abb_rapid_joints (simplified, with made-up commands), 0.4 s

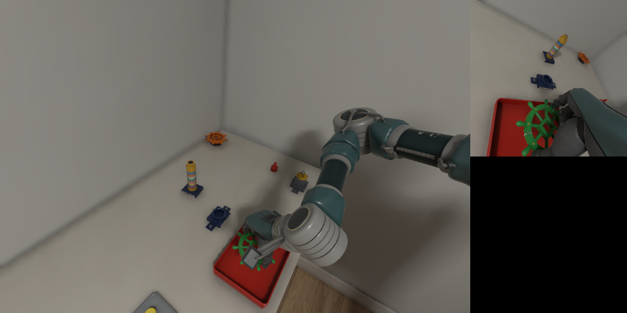R joints 53 63 -77 128 -147 104 -59, 424 -269 86, 0 0 -100, 50 -86 0, 52, tips 15 4 125, 15 97 126, 6 45 62, -10 43 56, -22 42 51. Torso joints 703. Base. Camera 490 15 567, 1 -80 -60, -100 -6 7
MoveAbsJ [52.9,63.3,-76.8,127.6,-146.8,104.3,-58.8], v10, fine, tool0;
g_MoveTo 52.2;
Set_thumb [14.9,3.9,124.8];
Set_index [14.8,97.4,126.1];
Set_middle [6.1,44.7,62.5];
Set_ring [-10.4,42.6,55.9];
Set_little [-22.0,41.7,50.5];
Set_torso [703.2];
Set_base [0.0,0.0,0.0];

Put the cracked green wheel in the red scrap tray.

MoveAbsJ [50.4,61.7,-79.0,124.9,-150.9,100.5,-58.5], v80, fine, tool0;
g_MoveTo 37.3;
Set_thumb [15.3,19.1,124.7];
Set_index [15.0,84.5,128.2];
Set_ring [-10.6,42.9,55.8];
Set_little [-21.5,41.7,50.4];
Set_base [-0.1,0.1,0.0];
